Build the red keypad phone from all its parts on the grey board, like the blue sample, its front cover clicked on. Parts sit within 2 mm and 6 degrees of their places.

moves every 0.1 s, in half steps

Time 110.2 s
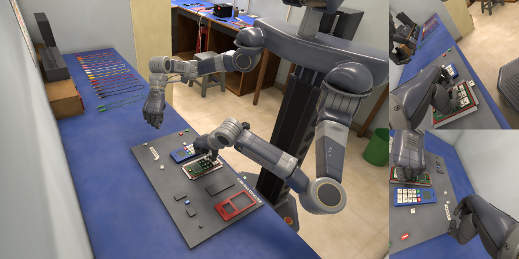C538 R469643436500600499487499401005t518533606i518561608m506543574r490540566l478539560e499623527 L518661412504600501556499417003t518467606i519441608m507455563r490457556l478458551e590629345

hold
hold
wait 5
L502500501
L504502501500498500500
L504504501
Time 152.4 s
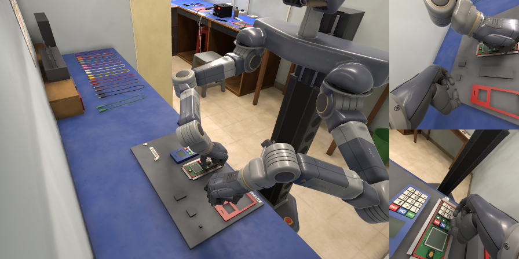C538 R522662403497600503586501551000t517535606i518557609m506545563r490543556l478542551e494607459 L524643350500600500595500470006t518469606i518437607m507457574r490460566l478461560e620621336

R501500504500502500500
R501500504500504500500
R501502504500504500500t501504498i501495497
R501506504
hold
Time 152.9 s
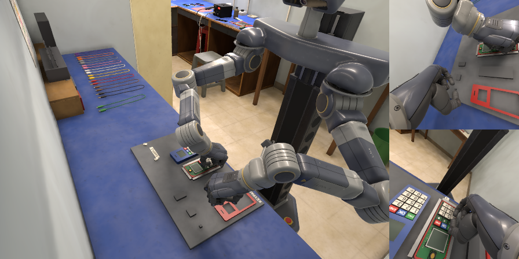C538 R522663403497600503587501549001t518535606i518557609m506545563r490543556l478542551e494608460 L524643350500600500595500470006t518469606i518437607m507457574r490460566l478461560e620621336

R501502502
hold
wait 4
Rt500502499i500497499
Rt499500500i500499500
Rt500498500i500502500
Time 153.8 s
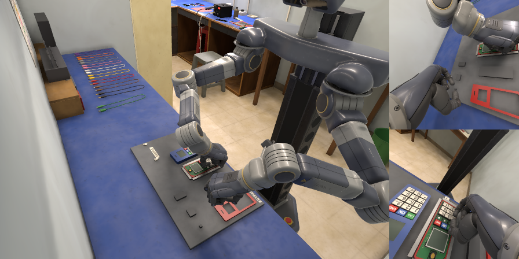C538 R522663403497600503587501549001t517535606i518557609m506545563r490543556l478542551e494608460 L524643350500600500595500470006t518469606i518437607m507457574r490460566l478461560e620621336

R501500502t500497501i499503500
Rt500495500i499507500m500500501r500499501l500500501
Rt500497500i499505499m500499505r500498504l500499503
Ri500503499m500498507l501497504
Rm500499508r500499507l501498505
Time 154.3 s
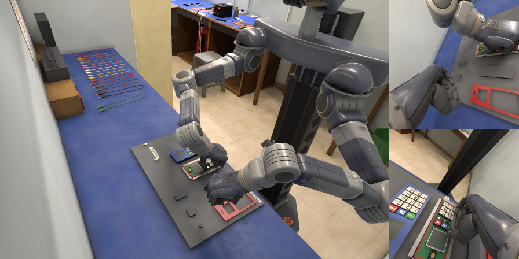C538 R522663403497600503587501549007t517531606i518563608m506543569r490541559l479539554e494608460 L524643350500600500595500470006t518469606i518437607m507457574r490460566l478461560e620621336

R501494504m500500506r500499505l500499503
R501488504m500500502r500499504l500500502
R495484504498510501500m500500502r500500502l500500502
R485484504498524501500r500500502
R471488508500544500500l501500502
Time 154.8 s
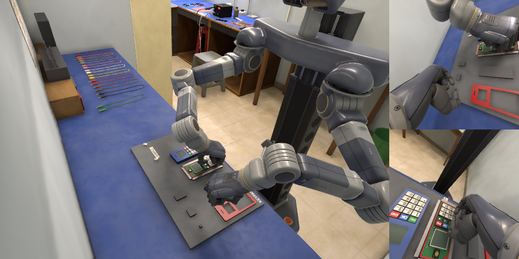C538 R519660403497600503593501537007t517531606i518563608m506543573r490540565l478539558e493608462 L524643350500600500595500470006t518469606i518437607m507457574r490460566l478461560e620621336

R457494510499568498500m500501501e476508563
R447498510498580499500l500500501e475512582
R444500513498584501500l500500501e481516588
R445498513498584501500e487516589
R447498510498584499500e493514587
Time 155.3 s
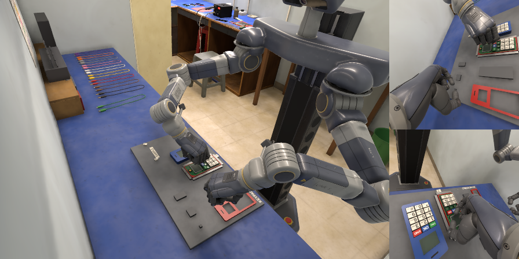C538 R505660406500600503592501462008t517531606i518563608m506544574r490540566l479539559e487611484 L524643350500600500595500470006t518469606i518437607m507457574r490460566l478461560e620621336

R447500510498584499500e498514584
R445498513498582501500e503510578
R447498512498582501500e506504575
R447500510500584500500
R447500510501584502500
